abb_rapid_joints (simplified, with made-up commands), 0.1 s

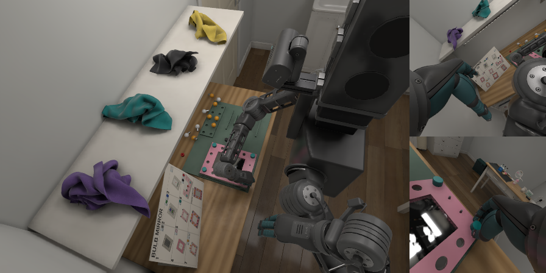R joints 51 1 -91 83 84 -100 -115, 253 70 55, 0 0 -100, -93 -36 0, 19, tips 14 30 124, 24 64 125, 6 63 125, -10 40 65. L joints 112 134 -24 138 142 -114 23, 72 374 574, 0 0 -100, -100 0 0, 96, tips 15 12 123, 21 -106 124, 4 -106 125, -13 -107 122. Torso joints 660. Base. Camera 159 537 1250, 28 -47 -84, -93 -36 -11
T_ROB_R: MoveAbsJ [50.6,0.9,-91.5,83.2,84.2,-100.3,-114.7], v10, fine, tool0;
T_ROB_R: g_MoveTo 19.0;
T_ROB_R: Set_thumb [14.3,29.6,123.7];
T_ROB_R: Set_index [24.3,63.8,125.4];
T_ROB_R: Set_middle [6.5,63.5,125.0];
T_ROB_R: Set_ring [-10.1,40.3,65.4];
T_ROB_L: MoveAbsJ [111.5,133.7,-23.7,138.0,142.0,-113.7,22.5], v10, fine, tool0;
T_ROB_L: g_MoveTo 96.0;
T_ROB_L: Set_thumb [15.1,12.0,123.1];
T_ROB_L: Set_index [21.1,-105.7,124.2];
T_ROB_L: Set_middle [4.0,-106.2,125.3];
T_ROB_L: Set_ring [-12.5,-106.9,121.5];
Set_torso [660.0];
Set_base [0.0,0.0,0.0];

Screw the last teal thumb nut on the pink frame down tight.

T_ROB_R: MoveAbsJ [45.4,9.3,-84.6,90.3,82.9,-89.3,-94.0], v400, fine, tool0;
T_ROB_R: g_MoveTo 3.1;
T_ROB_R: Set_thumb [16.3,38.6,121.7];
T_ROB_R: Set_index [23.3,57.8,123.4];
T_ROB_R: Set_middle [6.5,59.5,123.0];
T_ROB_R: Set_ring [-10.1,40.2,62.8];
